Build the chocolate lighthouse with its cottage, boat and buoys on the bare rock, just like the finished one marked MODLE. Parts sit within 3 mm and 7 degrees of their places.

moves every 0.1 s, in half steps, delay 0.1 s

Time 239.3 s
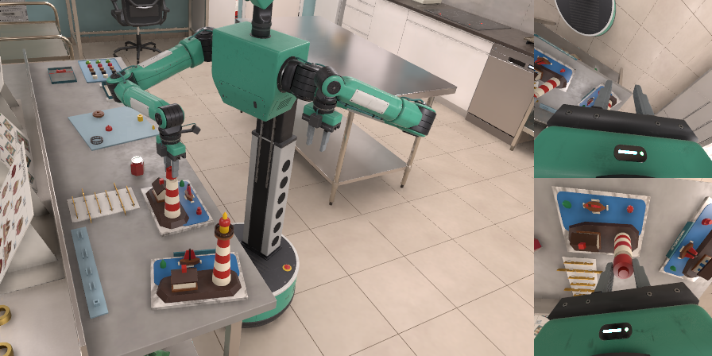C534 R436718568500600500567500426034e381672641 L555669552500600500579500439040e637649578

R499514504
R501512504
R501506502
hold
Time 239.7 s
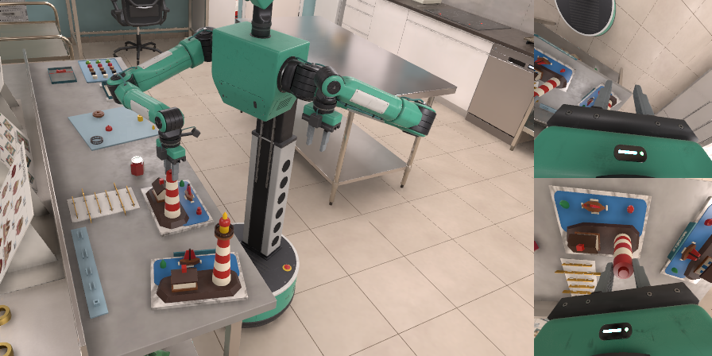C534 R436720568500600500567500426034e381674642 L555669552500600500579500439040e637649578

hold
R499504504500500500514
hold
hold
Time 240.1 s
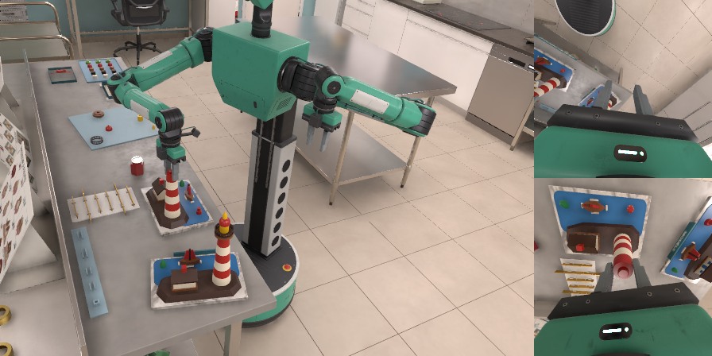C534 R436721568500600500567500426046e381674642 L555669552500600500579500439040e637649578

R501498502
hold
hold
hold
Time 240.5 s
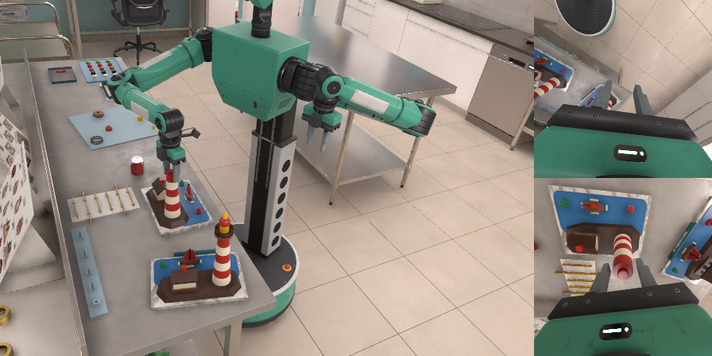C534 R436721568500600500567500426048e381674642 L555669552500600500579500439040e637649578

hold
R499476503
R497452505
R492442515500502500500
R484446528501504502503
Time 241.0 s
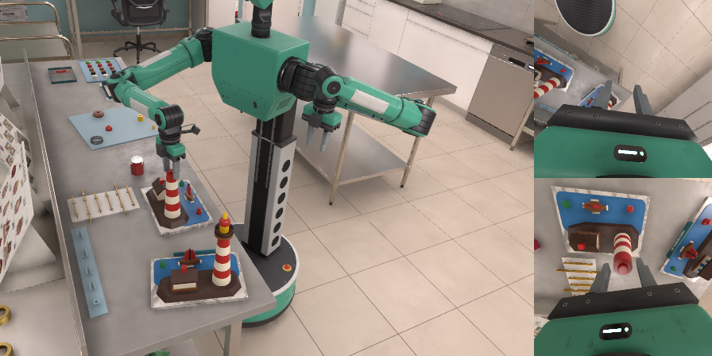C534 R436716568500600500567500426048e380672641 L555669552500600500579500439040e637649578

R468464551500506500500
R452486571500508500500e448480560
R442504585500510500500e441480577
R438512592500510500505
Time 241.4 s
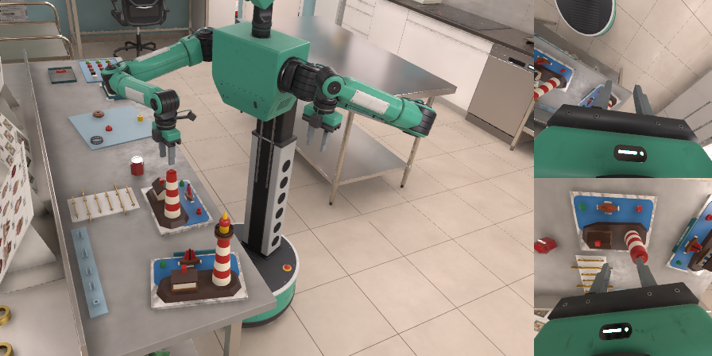C534 R429709578500600500564500423048e372667649 L555669552499600500579501439040e637649578

R439516594502510499500
R440518592502512499500
R440520592502512499500
R438520592500512500503
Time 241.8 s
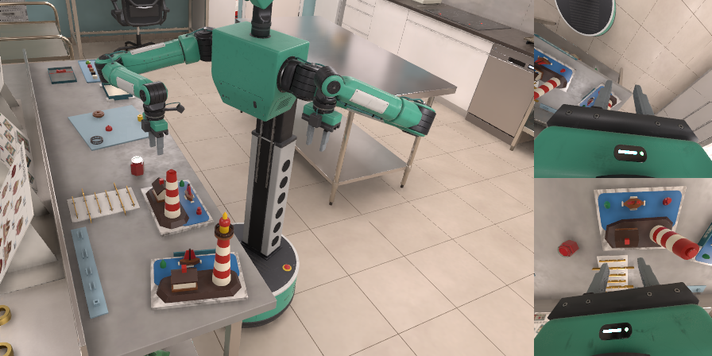C534 R416712597500600500557500418053e361667671 L555669552499600500579500439040e637649578

R439520590500510500500
R440520592502510499500
R438520592502510499500
R439520590500512500504
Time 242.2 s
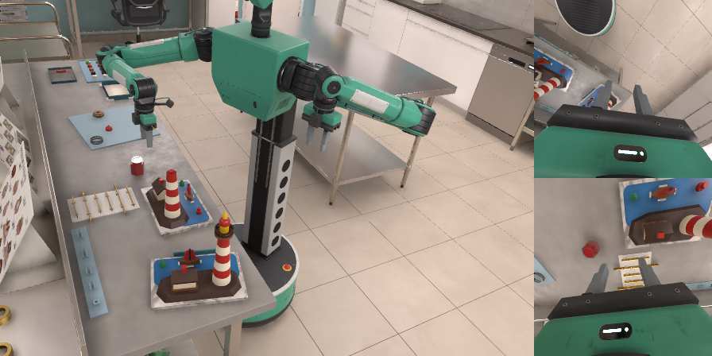C534 R403716617500600500550500414056e355668696 L555669552499600500579500439040e637649578

R439518590500512500500
R440520592500510500500
R442520591501510502500
R441518589501512502503
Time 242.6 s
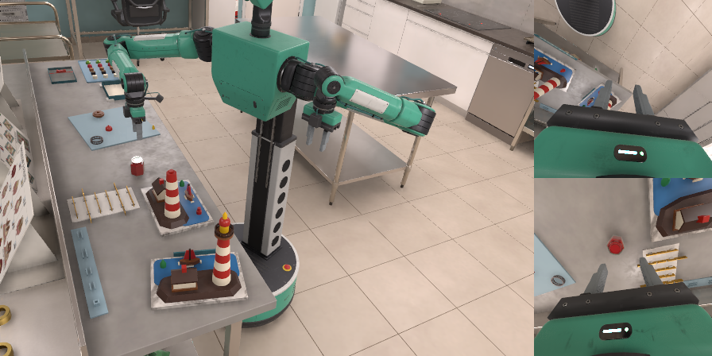C534 R390721637501600500543499410060e355664723 L555669552499600500579500439040e637649578

R439518590502512499500
R439520590502510499500
R439520590500510500500
R441520589500510500503
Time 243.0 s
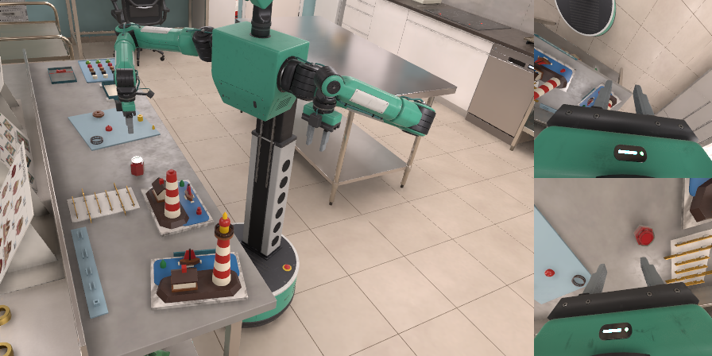C534 R377725657500600500535500406063e361657747 L555668552500600500579500439040e637649578

R440520592500512500500
R440520592500512500500
R441518589501510502500
R441518589501510502504
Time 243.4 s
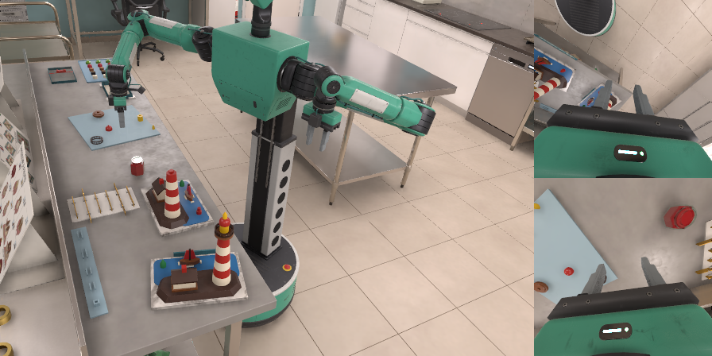C534 R364730677501600500527500404066e371647765 L555668552500600500579500439040e637649578

R441520589500512500500e539470546
R439520590500512500500
R441518589500510500500
R442520591502510499500
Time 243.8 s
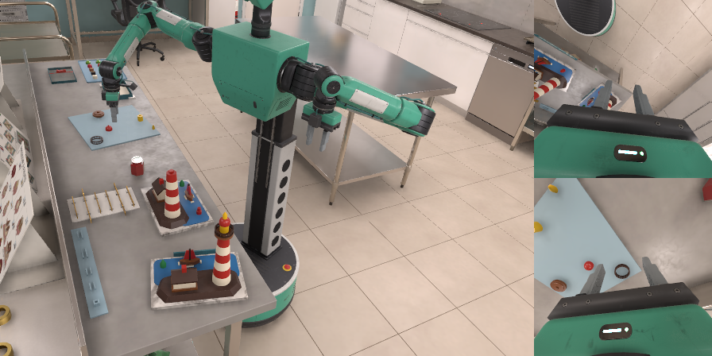C534 R351734696500600499519499402070e380640775 L555668552500600500579500439040e636649577

R441520587500512500500
R441518589501512502500
R441518589501510502500e515494514
R441518589500510500500e510500509
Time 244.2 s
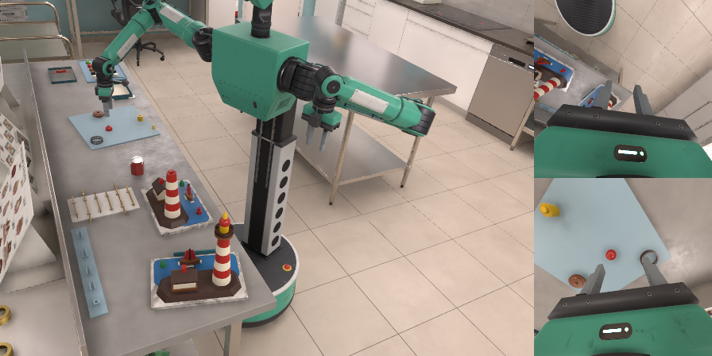C534 R338739716500600500511500401070e384635779 L555668552500600500579500439040e636649577

R441520589500510500500e503502503
R441520589501512502500
R443518587501512502500
R443518587500510500500
